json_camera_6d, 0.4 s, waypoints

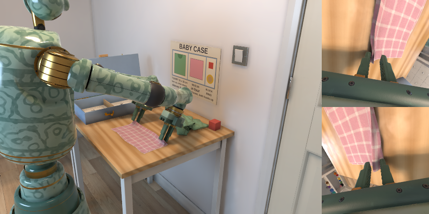R 14 143 1189, -41 91 5, 71 28 64, 22. L -133 66 1388, -41 91 5, -72 -29 -64, 22. Base. Camera 592, 0 -93 -36
{"right": {"position": [0.014, 0.143, 1.189], "rotation": [-0.572, -0.296, 0.765, 0.712, 0.284, 0.643], "gripper": 0.022}, "left": {"position": [-0.133, 0.066, 1.388], "rotation": [0.563, 0.299, -0.770, -0.716, -0.287, -0.636], "gripper": 0.022}, "base": [0.000, 0.000, 0.000]}

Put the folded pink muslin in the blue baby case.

{"right": {"position": [0.022, 0.126, 1.189], "rotation": [-0.575, -0.296, 0.763, 0.717, 0.268, 0.644], "gripper": 0.026}, "left": {"position": [-0.125, 0.049, 1.387], "rotation": [0.563, 0.298, -0.771, -0.723, -0.275, -0.634], "gripper": 0.025}, "base": [0.000, 0.000, 0.000]}
